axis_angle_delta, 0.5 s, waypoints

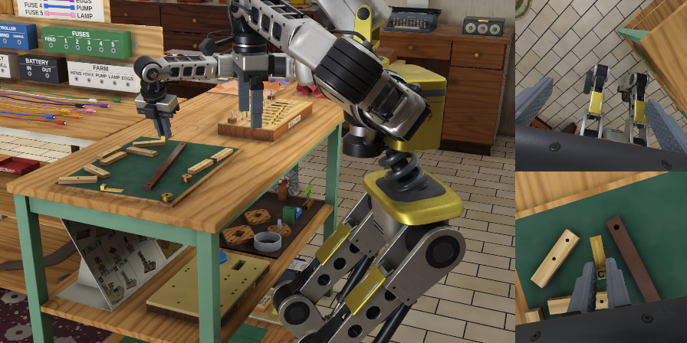R 461 -441 826, -19 -28 -94, -82 58 -1, 13. L 333 160 1040, 0 0 -100, 0 -100 0, 110. Base. Camera 571 1342 1371, -20 -92 -35, -98 21 1

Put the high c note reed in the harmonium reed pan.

right position: -10.1 -8.0 4.5; rotation: 0.01 0.03 1.00 20.5; gripper: 0.0
left position: 0.0 0.0 0.0
base: 0.0 0.0 0.0
